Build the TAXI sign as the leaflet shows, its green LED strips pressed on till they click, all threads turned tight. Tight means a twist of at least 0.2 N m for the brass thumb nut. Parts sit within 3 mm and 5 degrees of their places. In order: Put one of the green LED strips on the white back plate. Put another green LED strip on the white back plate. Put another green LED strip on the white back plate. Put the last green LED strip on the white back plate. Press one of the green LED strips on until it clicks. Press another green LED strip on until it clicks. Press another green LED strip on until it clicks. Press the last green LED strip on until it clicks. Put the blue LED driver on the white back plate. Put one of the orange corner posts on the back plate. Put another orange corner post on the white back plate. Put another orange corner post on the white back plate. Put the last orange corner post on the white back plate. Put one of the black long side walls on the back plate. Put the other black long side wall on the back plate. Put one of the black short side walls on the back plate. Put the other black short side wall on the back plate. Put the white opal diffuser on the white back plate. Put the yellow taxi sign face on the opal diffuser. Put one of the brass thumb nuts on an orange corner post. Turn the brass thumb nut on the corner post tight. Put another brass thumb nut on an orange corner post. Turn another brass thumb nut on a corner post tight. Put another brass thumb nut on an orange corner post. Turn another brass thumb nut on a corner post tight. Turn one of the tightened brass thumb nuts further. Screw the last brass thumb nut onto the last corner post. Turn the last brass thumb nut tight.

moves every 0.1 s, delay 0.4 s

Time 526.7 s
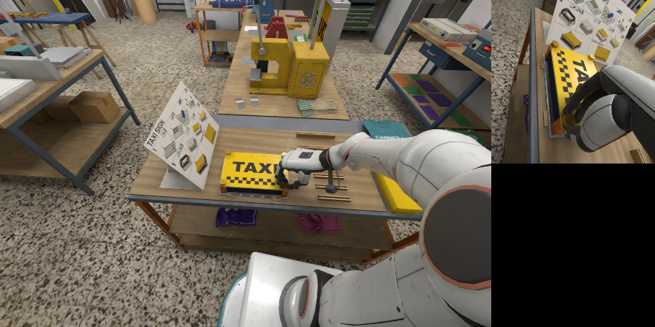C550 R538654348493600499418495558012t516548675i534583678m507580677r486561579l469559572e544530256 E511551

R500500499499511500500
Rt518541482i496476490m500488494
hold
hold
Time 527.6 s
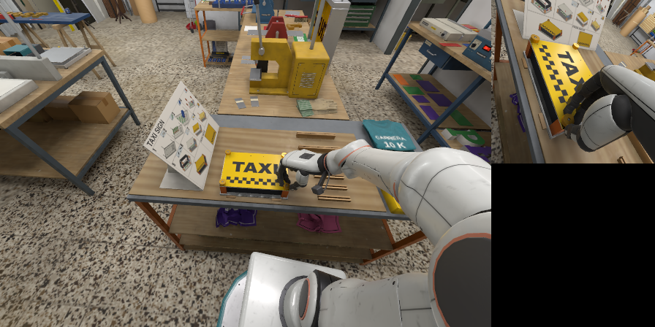C550 R538654349493600499435497576009t515549675i533584678m507575675r486561579l469559572e541530248 E511551

Rt501498500i500502500m500502500
Rt504494500i500507500m501512501r500498505l501498504
Rt506494501i501508500m502515502l500498505
Rt505497501i501508500m502515502r500496506l501498508
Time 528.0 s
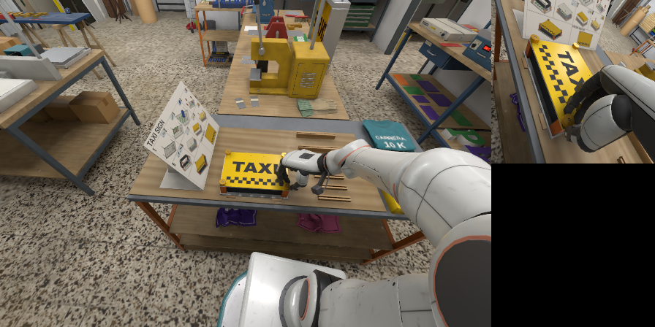C550 R538654348494600499436497577014t514547676i533587678m507577676r486561579l469559572e541530248 E511551

Rt503500501m502507501r500498507l501499506
Ri500498500r500499506l500500504
Ri500495500m501501501r500501505l500500502
Rt501500500r500500503l500500502
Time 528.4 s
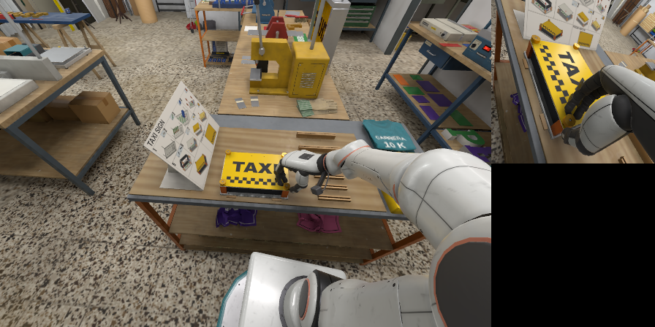C550 R537654348494600498436497577030t519541676i533594678m508590677r486559584l469557576e541530248 E511551

R500500499m500500501r500500503
Rl501499502
R500500499500495500500
R500501499501486500500m499499501
